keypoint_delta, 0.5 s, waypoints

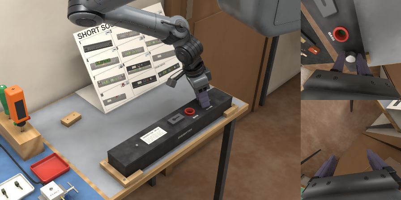R 360 599 1525, 0 100 0, -100 0 -9, 94. L 181 754 1052, 29 95 8, -26 0 97, 36. Base. Camera 835, 0 58 81, 100 0 0

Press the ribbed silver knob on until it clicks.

R500499500500501500500501499 L514490503475507493475507493 B500500500
